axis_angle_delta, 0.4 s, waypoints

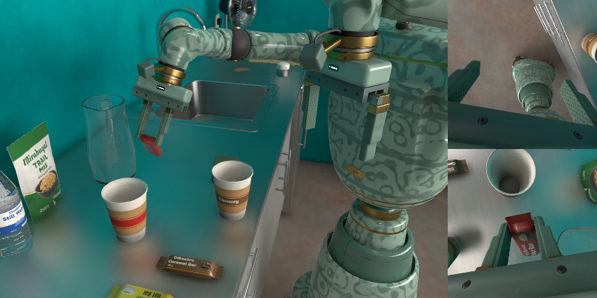R 700 -102 184, 43 12 -89, 69 -68 24, 33. L 515 237 286, 0 0 -100, 0 -100 0, 110. Camera 907 593 526, -43 -77 -46, -87 49 0

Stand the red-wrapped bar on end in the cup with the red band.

right position: 6.7 5.2 5.0; rotation: 0.82 -0.48 -0.31 26.5; gripper: 2.7
left position: 0.0 0.0 0.0
